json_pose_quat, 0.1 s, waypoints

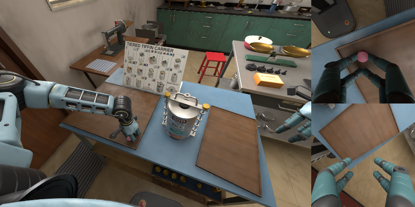R 439 -351 232, 0 0 -100, 74 -67 0, 48, tips 19 -32 131, 19 32 131, -19 33 131, -19 -32 131. L 370 215 23, 1 0 -100, 41 91 0, 20, tips 19 17 131, 19 -19 131, -19 -7 128, -19 5 128. Base. Head 16 48. Camera 129 21 582, 64 18 -75, 27 -96 0
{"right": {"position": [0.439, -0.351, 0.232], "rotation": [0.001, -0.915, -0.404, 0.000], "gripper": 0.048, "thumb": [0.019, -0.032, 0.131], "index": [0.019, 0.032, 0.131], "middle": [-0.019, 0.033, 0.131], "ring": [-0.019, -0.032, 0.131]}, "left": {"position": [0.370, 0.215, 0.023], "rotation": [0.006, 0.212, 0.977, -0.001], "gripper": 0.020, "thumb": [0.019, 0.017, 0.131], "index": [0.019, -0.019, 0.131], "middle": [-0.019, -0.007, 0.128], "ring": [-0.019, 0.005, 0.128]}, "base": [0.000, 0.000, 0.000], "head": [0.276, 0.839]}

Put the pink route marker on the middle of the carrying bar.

{"right": {"rotation": [-0.002, -0.915, -0.405, 0.000], "gripper": 0.049, "thumb": [0.019, -0.033, 0.131], "index": [0.019, 0.033, 0.131], "ring": [-0.019, -0.033, 0.131]}, "left": {"position": [0.373, 0.211, 0.062], "rotation": [0.007, 0.211, 0.977, -0.001], "gripper": 0.005, "thumb": [0.019, 0.006, 0.128], "index": [0.019, -0.002, 0.125], "middle": [-0.019, 0.000, 0.125], "ring": [-0.019, -0.002, 0.125]}, "head": [0.265, 0.839]}
